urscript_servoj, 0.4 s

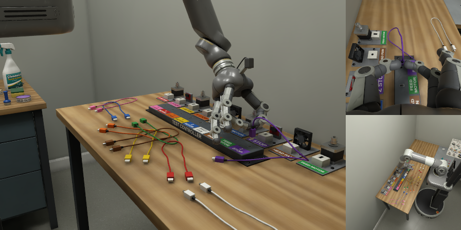R joints -9 69 -14 95 -64 52 -138, 537 -228 77, -18 -73 -66, -98 19 7, 5, tips 0 -17 159, 30 93 177, 0 11 161, -30 93 177. Torso joints 974. Base. Camera -104 -749 378, 57 76 -31, 80 -60 -1
servoj([-0.1542, 1.1975, -0.2505, 1.6611, -1.1137, 0.9125, -2.4112])
rq_move(246)
set_thumb([0.000, -0.017, 0.159])
set_index([0.030, 0.093, 0.177])
set_middle([0.000, 0.011, 0.161])
set_ring([-0.030, 0.093, 0.177])
set_torso([0.974])
set_base([0.000, 0.000, 0.0000])

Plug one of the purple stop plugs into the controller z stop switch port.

servoj([-0.1559, 1.2027, -0.2494, 1.6584, -1.1137, 0.9113, -2.4069])
rq_move(255)
set_thumb([0.000, -0.010, 0.155])
set_index([0.030, 0.094, 0.177])
set_middle([0.000, 0.001, 0.155])
set_ring([-0.030, 0.095, 0.177])
set_base([0.000, 0.000, -0.0002])
